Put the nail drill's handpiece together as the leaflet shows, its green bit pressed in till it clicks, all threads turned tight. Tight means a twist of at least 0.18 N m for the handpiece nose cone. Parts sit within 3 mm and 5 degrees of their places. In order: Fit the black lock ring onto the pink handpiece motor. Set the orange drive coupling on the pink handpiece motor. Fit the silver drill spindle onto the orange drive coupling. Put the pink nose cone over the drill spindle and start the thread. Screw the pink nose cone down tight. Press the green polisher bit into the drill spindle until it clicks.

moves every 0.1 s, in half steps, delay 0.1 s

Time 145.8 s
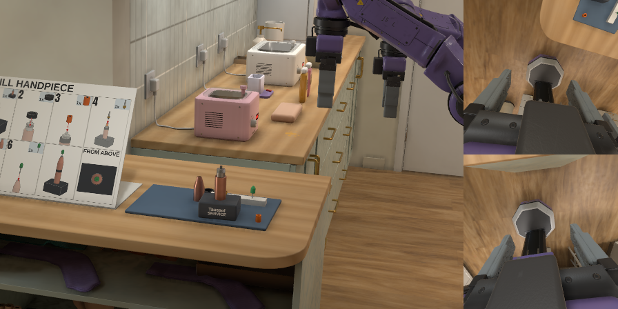C517 R594607684500600500515500599094e655575737 L547587618500600500516500599094e613577590

hold
B501500496
B505500487
B510500474
B515499461
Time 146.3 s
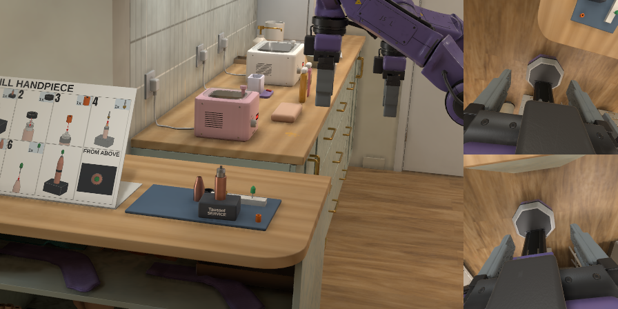C517 R594607686500600500518500598094e656575737 L546587621500600500518500598094e611577591

R497502505 L497502505 B520499449
L499502506 B524499440
R501500504 B526498433
L501500504 B528498426
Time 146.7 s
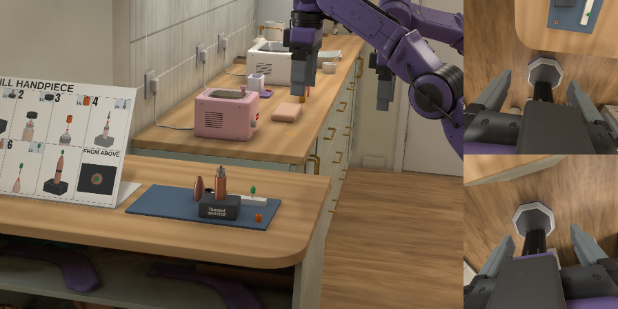C517 R595607703500600500533500594094e663575743 L537587646500600500533500594094e598577604

B530498424
B530498424
B529498425
B528498428
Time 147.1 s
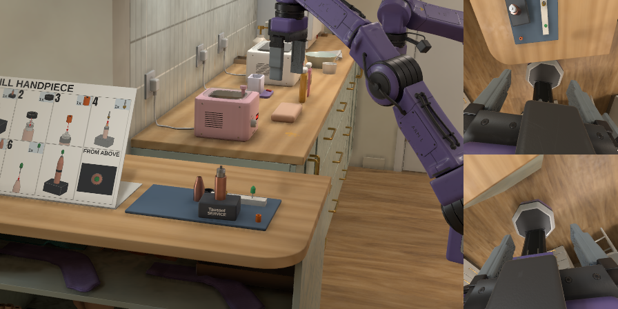C517 R602608728500600500556500583094e680576749 L531588688500600500556500583094e579577634

B526498435
L500498498 B522499443
R500500498 B518499454
B514499464
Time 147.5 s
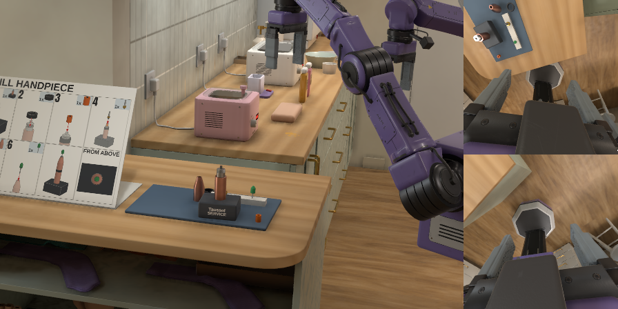C517 R610608743500600500570500572094e691576751 L534588716500600500570500572094e571577655

B509499476
L499500496 B504500490
R499498496
L498498493
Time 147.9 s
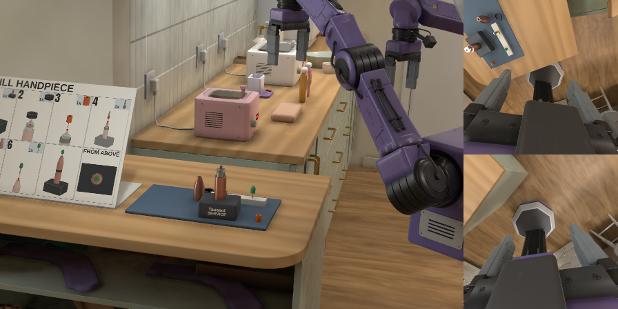C517 R613608747500600500573500569094e694576751 L535588723500600500573500569094e570577661

hold
hold
hold
hold
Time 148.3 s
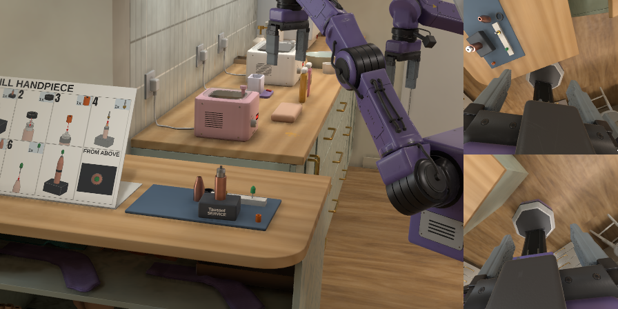C517 R613608747500600500573500569094e693575751 L535587722500600500573500569094e570577660

hold
L485518492500506500500
L469538486500512500500
L446562478500518500500
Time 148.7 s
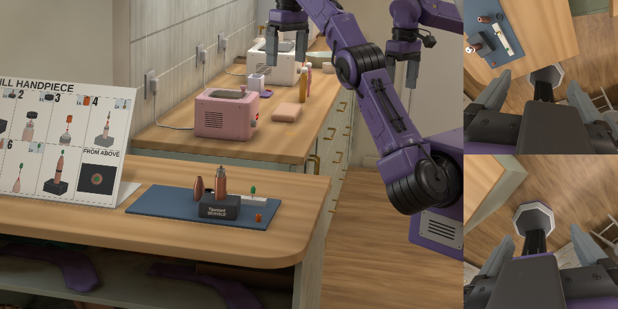C517 R613607746500600500573500569094e693575751 L533590721500600500575500567094e570575657

L431578472500522500460
L424588468500526500460
L422592467502528500460
L422592467502528500487
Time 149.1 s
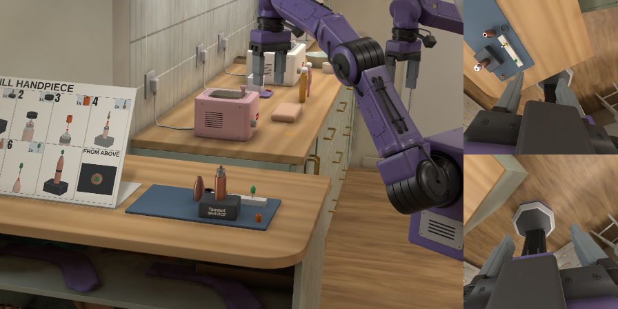C517 R613607746500600500573500569094e693575751 L522602717500600500582500557045e567573651

L422590467502528500500
L422590466500526502500
L424592468500526502500
L424594468500526502500
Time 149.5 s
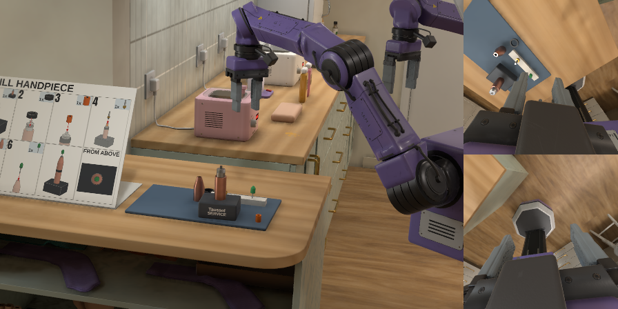C517 R613607746500600500573500569094e693575751 L509618711500600500590500543042e560574646

L425594468500528500500
L429596469500528500500
L435598473500526500500
L448598478500522500500
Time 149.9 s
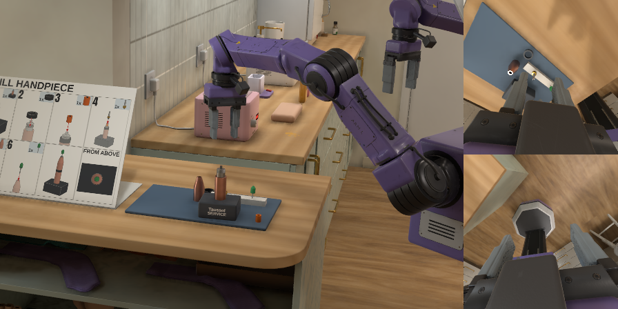C517 R613607746500600500573500569094e693575751 L496635706500600500596500528042e552579643

L461594484500516500500
L476578490501510502500
L485560494
L495536497
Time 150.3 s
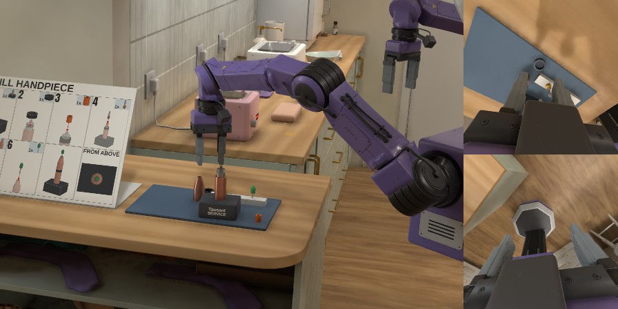C517 R613607746500600500573500569094e693575751 L489652703500600500598500518042e546585642

L499522498500500500500
hold
hold
hold
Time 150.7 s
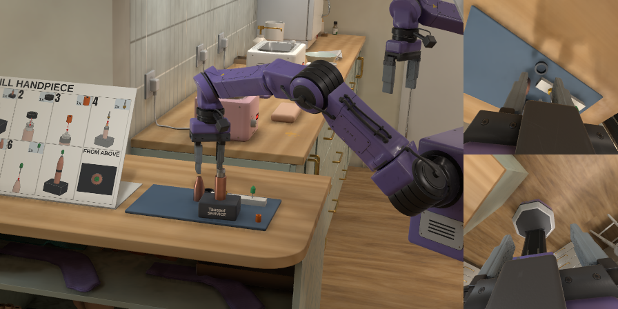C517 R613607746500600500573500569094e693575751 L489655703500600500598500518042e545585642

hold
L502520500e493508496
L501544502e490512499
L502562500e487516501
L501562502
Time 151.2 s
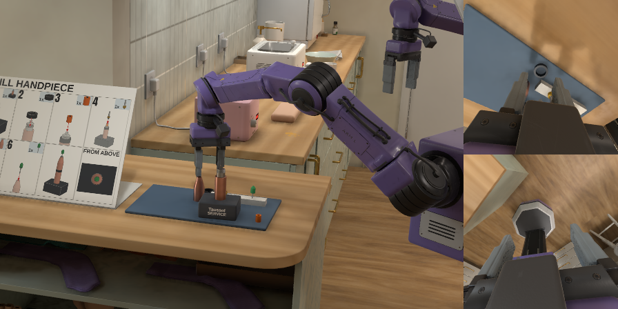C517 R613607746500600500573500569094e693576751 L489659703500600500598500518042e544586642

L502552500
L502536500
L500522500
L500512500
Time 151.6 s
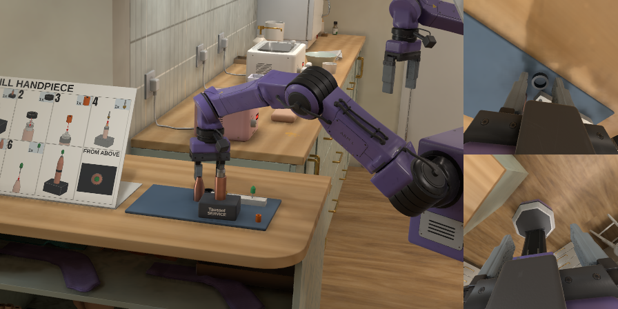C517 R613607746500600500573500569094e693576751 L489667703500600500598500518042e543589643

L500506500
hold
hold
L500500500500500500479
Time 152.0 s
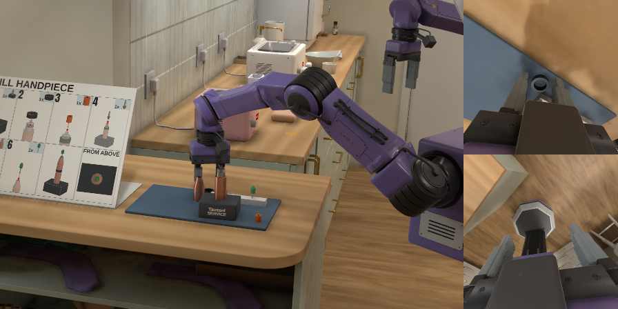C517 R613607746500600500573500569094e693576751 L489669703500600500598500518042e543589643

hold
hold
hold
L500500500500500500493
L500500500500500500504
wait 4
L500476500
L500448500
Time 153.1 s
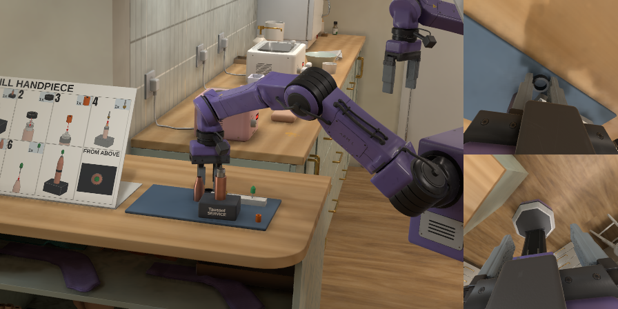C517 R613607746500600500573500569094e693576751 L489668703500600500598500518027e543589643

L501412496
L502392490
L505382481
L508384469
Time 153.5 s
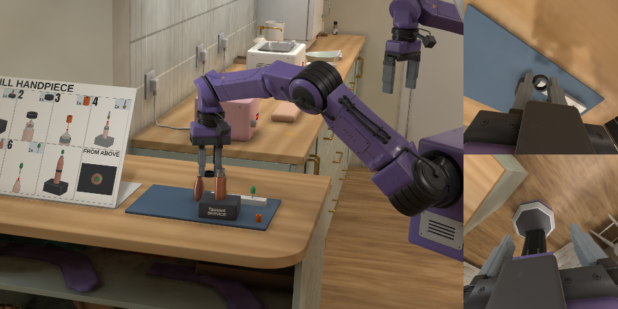C517 R613607746500600500573500569094e693576751 L489654702500600500598500518027e545585641

L512396445
L516414422
L520444400
L523470388e523464394
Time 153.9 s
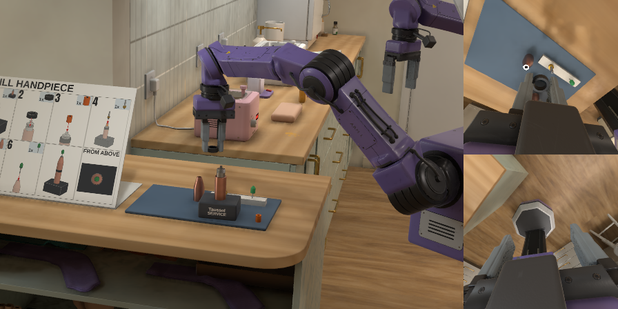C517 R613608747500600500573500569094e693576751 L491636693500600501598500518027e549578634

L523490388
L521500400
L518508422
L512514443
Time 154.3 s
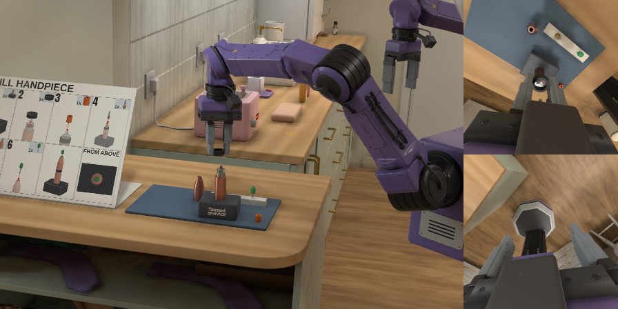C517 R613607746500600500573500569094e693575751 L495634673500600501598500518027e554572613

L507516467
L504514485
hold
L500504500
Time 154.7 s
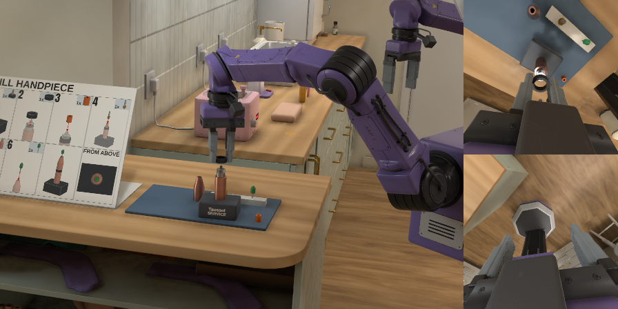C517 R613607746500600500573500569094e693575751 L496637668500600500598500518027e555572609

hold
hold
L500502500
L502506500
L502510500
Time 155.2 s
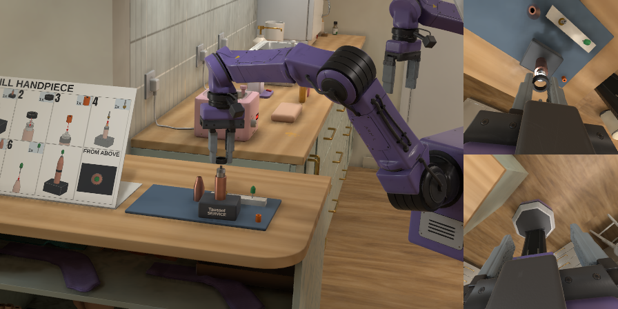C517 R613607746500600500573500569094e693575751 L496637669500600500598500518027e555572609

L502512500
L502512500
L502512500
L500512500
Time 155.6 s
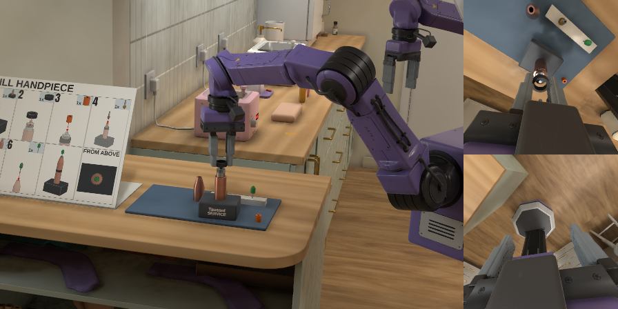C517 R613607746500600500573500569094e693575751 L497639669500600500598500518027e555573609

L500512500
L500512500
L500512500
L500512500
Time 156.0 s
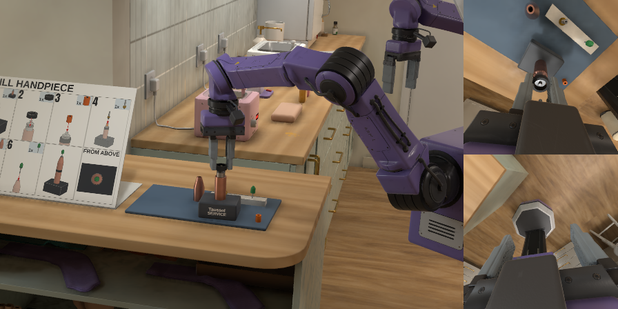C517 R613607746500600500573500569094e693575751 L497641669500600500598500518027e554573609

L500512500
L500512500
L500512500
L500512500
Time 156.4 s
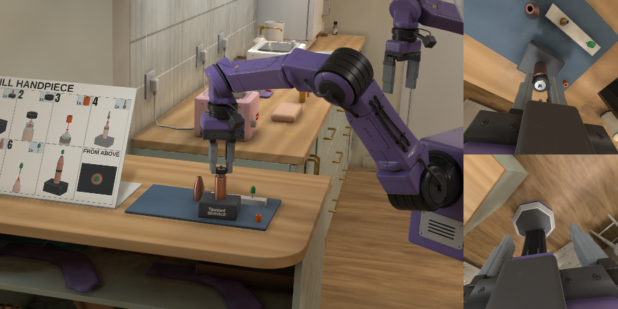C517 R613607746500600500573500569094e693575751 L497643669500600500598500518027e554573609

L500512500
L500510500
hold
hold
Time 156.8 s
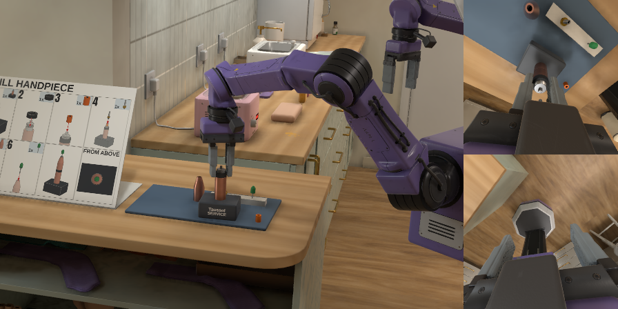C517 R613607746500600500573500569094e693575751 L496645669500600500598500518027e553574609

hold
L500502500500500500511
L500496500
L500478500
L502456499500498500490e509494496
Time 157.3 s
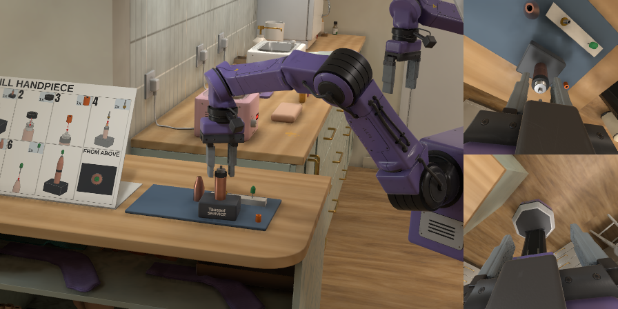C517 R613607746500600500573500569094e693575751 L496645669500600500598500518038e553574609

L516454494500492500500e518490488
L535470491499486498500e485526445
L541478484498482500500e454568408
L544482480500478500500e436596395
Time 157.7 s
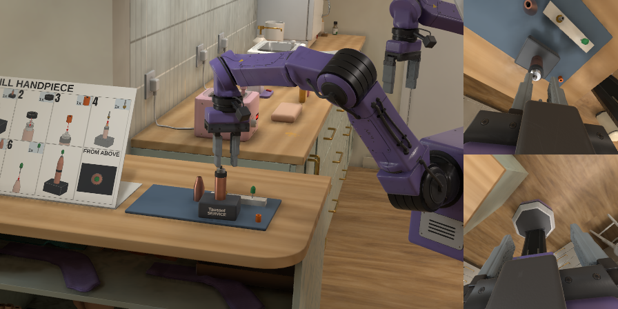C517 R613607747500600500573500569094e693575751 L500638668501600500597499523028e555573606

L557492469501472502500e438620395
L577510464500466502500e448630404
L579540465500462502500e458630421
L565564471500462500500e469616443
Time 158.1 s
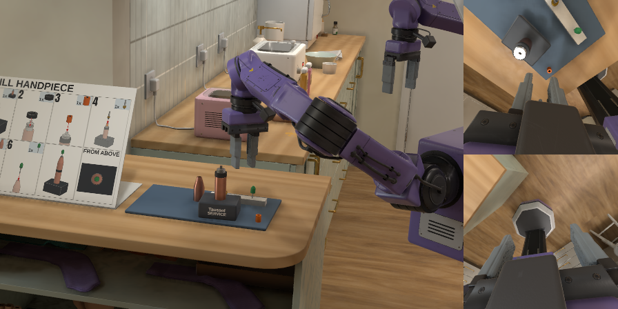C517 R613607746500600500573500569094e693576751 L513639662500600500591500542028e542598585

L544582482500464500500e476600463
L525582490499470498500e481584479
L514566495499480498500e484566490
L507548498500488500500e491544494
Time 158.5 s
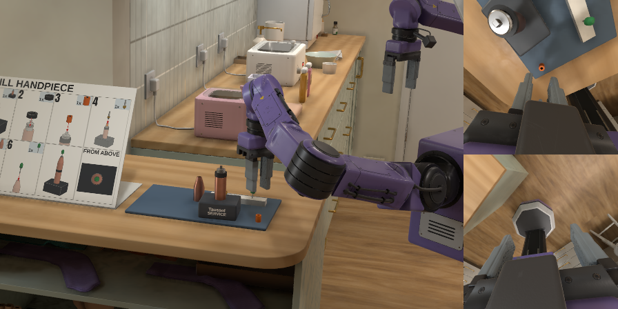C517 R613607746500600500573500569094e693576751 L518651660500600500582500557028e539610580

L502530499500494500500e495528497
L502518499e496520499
L500508500e498508500
Le500502498
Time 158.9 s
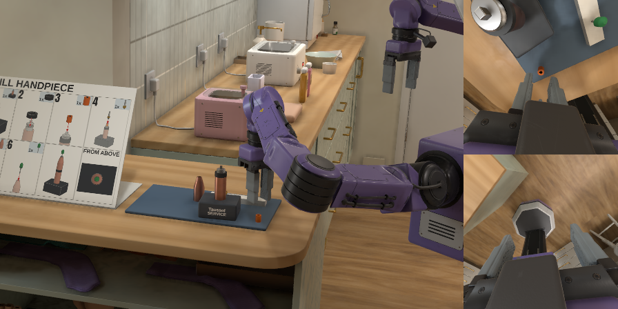C517 R613607746500600500573500569094e693575751 L519656659500600500580500560028e538617579

hold
hold
hold
L500520500
L502538500e497524497
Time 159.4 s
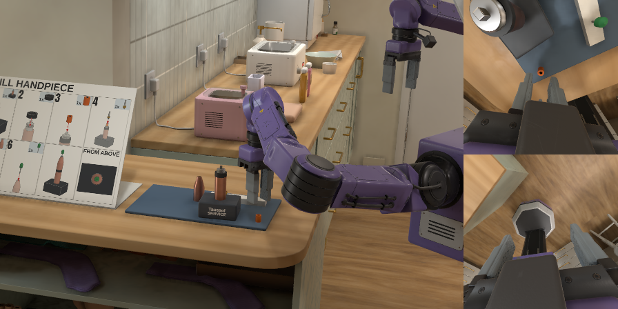C517 R613607746500600500573500569094e693576751 L519656659500600500580500560028e538617579

L502552500e498530493
L502550499e500526494
L500540498e499522498
L500528500e501512494
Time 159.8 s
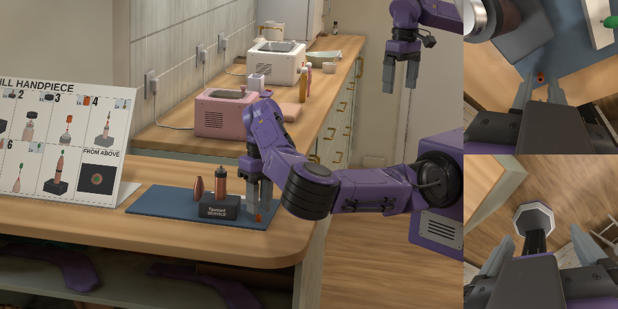C517 R613607746500600500573500569094e693576751 L519664659500600500580500560028e538621579

L500516500e501506496
L500510500e500504498
hold
hold
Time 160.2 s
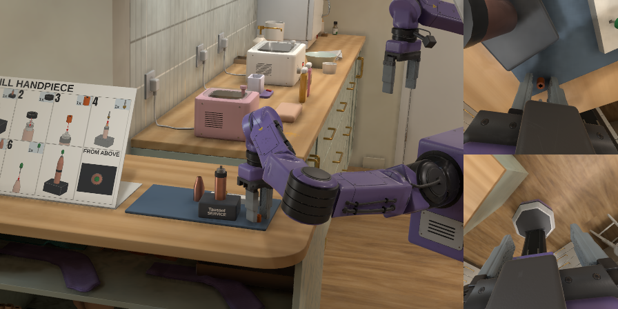C517 R613607746500600500573500569094e693575751 L519668659500600500580500560028e538623578

hold
L500500500500500500480
hold
hold
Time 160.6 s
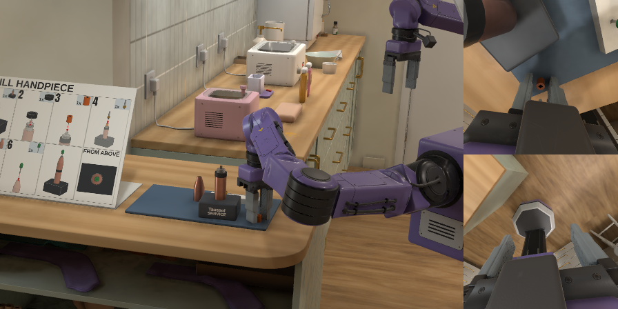C517 R613607746500600500573500569094e693575751 L519668659500600500580500560019e538623578

hold
hold
L500500500500500500495
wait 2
L500474500
L500446500500502500500
L500410502500506500500
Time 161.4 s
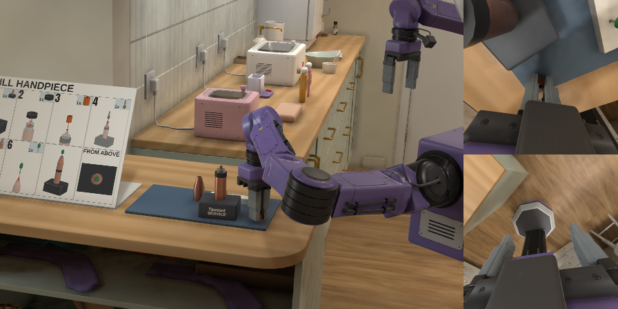C517 R613607746500600500573500569094e693575751 L519666659500600500580500560012e538623578

L497388503500510500500e497454518
L488376507500512500500e498442524
L477376511500514500500e498436532
L454390519500514500500
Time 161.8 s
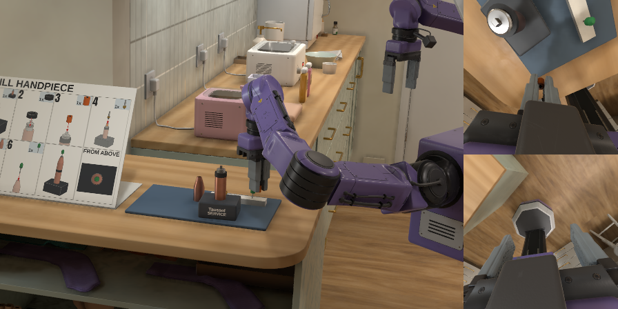C517 R613607746500600500573500569094e693575751 L518647660500600500583500556012e537616581

L433408526500514500500
L417442534500512500500
L412474537500512502500
L424500532
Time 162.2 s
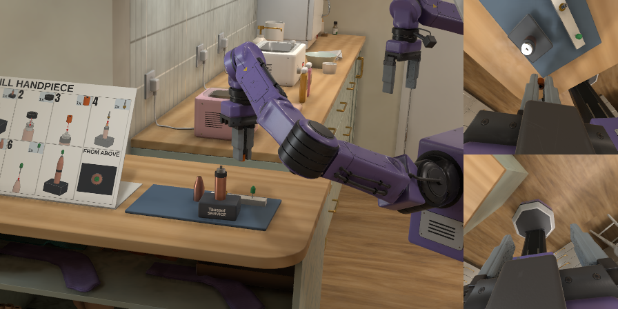C517 R613607746500600500573500569094e693576751 L506632665501600500587499549012e537604589

L441512522500506502500
L466516512
L484516506
hold
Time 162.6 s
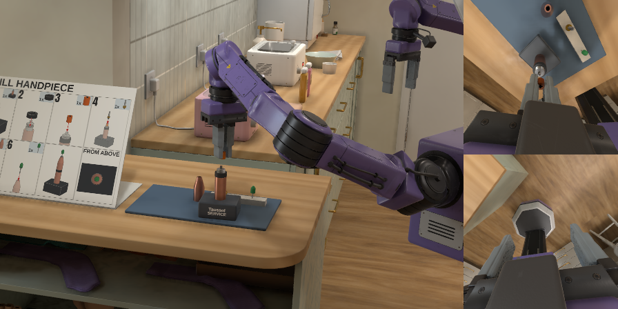C517 R613607746500600500573500569094e693576751 L497634668500600500589500546012e535601597

hold
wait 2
L500502498
L499506498
L498510500
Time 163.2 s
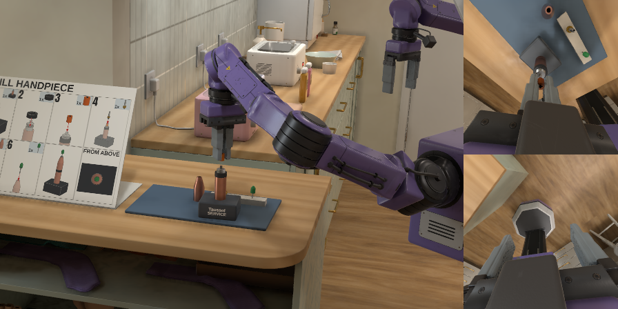C517 R613607746500600500573500569094e693576751 L497635669500600500589500546012e534601597

L498512500
L500512500
L500512500
L500512500
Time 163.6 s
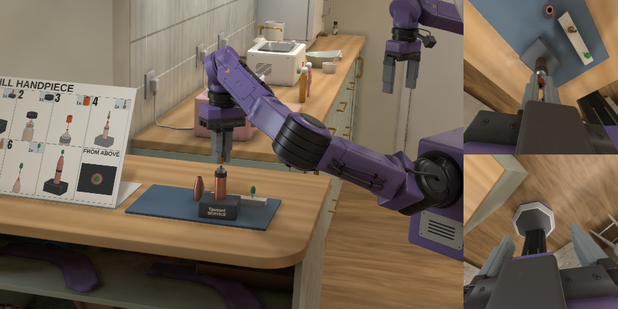C517 R613607746500600500573500569094e693576751 L496637669500600500589500546012e534602597

L500512500
L500512500
L500514500
L500512500
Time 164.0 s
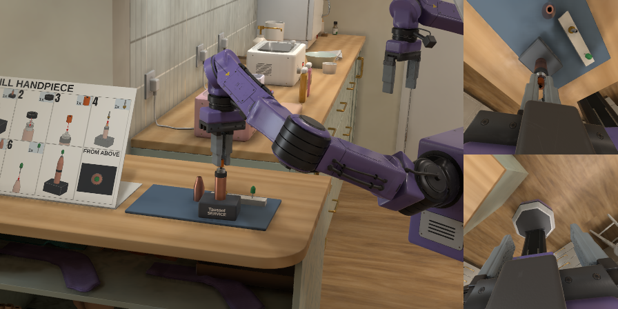C517 R613607746500600500573500569094e693576751 L496639669500600500589500546012e534603596

hold
hold
L500502500500500500512
L500496500
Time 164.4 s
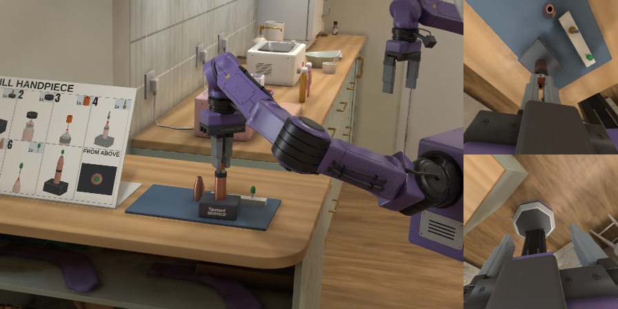C517 R613607746500600500573500569094e693576751 L496640669500600500589500546012e534604596

L501478504
L502458515500498500500
L506460549500496500500
L509478585500494500500
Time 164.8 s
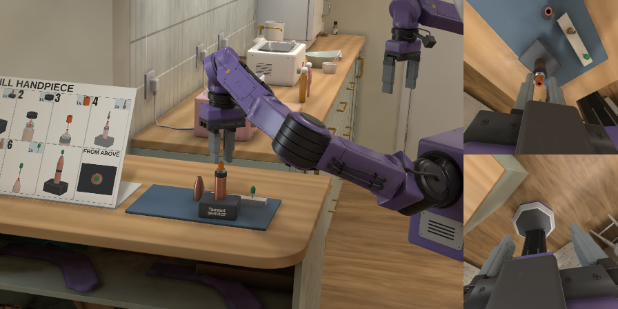C517 R612607746500600500573500569094e693576751 L497636670500600500589500546024e534602597

L511506608500494500500e492476587
L511532610502494500503
L509556585502494500500
L506570555
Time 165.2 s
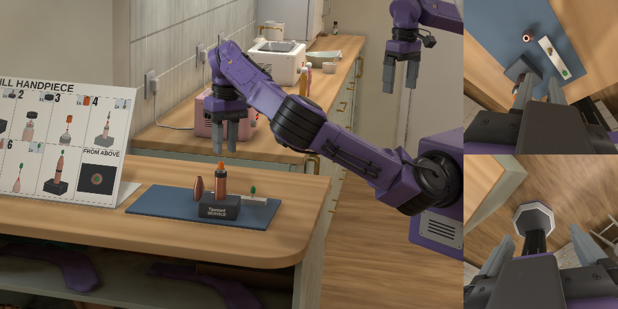C517 R613608747500600500573500569094e693575751 L499638689500600499587500550027e533597614

L505566528502496500500
L503556513
L500536506
L500522502
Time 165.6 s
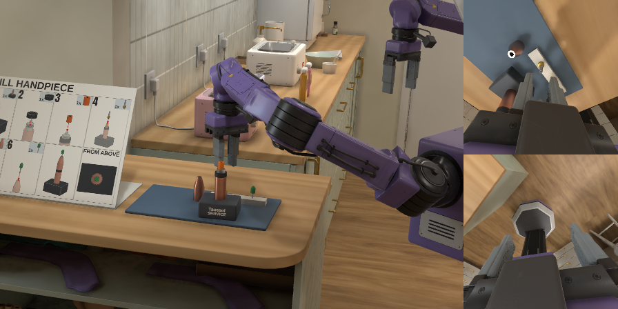C517 R613607746500600500573500569094e693575751 L499648693500600500586500551027e532599616

hold
hold
hold
L502518500
L502536500
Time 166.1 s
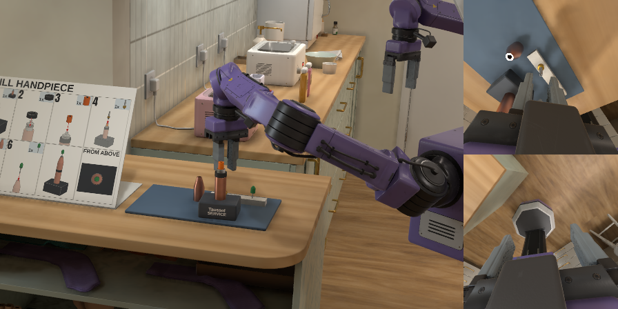C517 R613607746500600500573500569094e693575751 L499650693500600500586500551027e531600615

L500550500e491524496
L498548500e491524496
L500538500
L500526500
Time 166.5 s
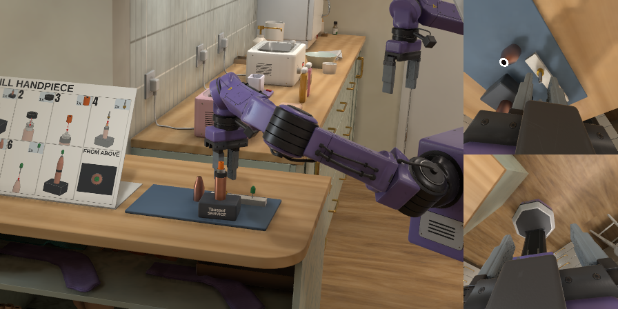C517 R613607746500600500573500569094e693576751 L499657693500600500586500551027e530603615

L500514500
L500508500
hold
hold
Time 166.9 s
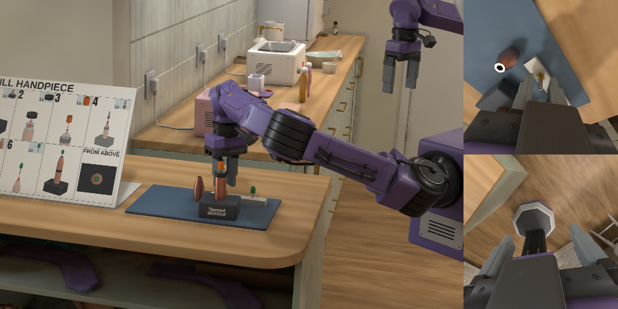C517 R613607746500600500573500569094e693576751 L499660693500600500586500551027e530604614

hold
L502500500500500500473
hold
hold
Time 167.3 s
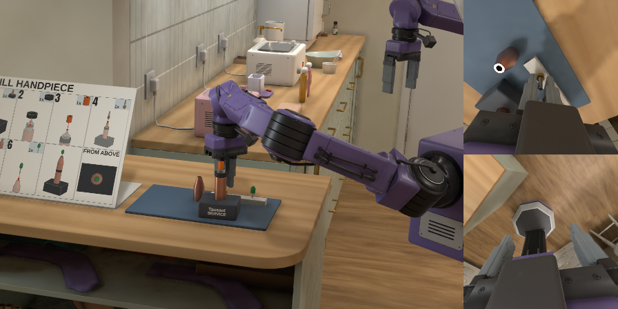C517 R613607746500600500573500569094e693576751 L499660693500600500586500551006e530604614

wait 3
L500474500
L500446498
L500408498500498500500
L500386494500496500500e516460508
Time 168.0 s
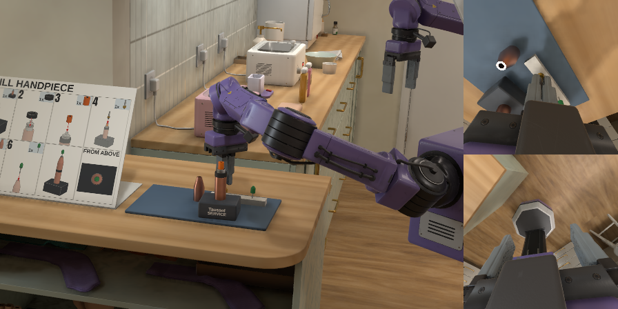C517 R612607746500600500573500569094e693576751 L499657693500600500586500551006e530603615

L500374485500494500500e521456507
L498374475500494500500e523458500
L496388451498494500500e523462481
L493406430498494500500e520472462
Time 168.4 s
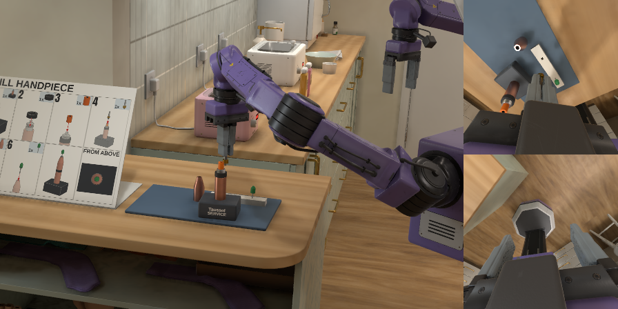C517 R613608746500600500573500569094e693576751 L499634690500600501584500554006e535594614

L490440409498494500500e513490439
L490472402500494500500e509508426
L491498415e505520431
L492512436498496500500e504522445
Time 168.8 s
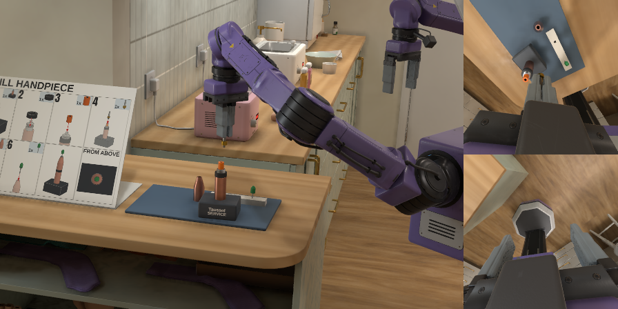C517 R613607746500600500573500569094e693575751 L497624675500600501582500557006e537594603

L495516464498498500500
L498514483
hold
L500506498
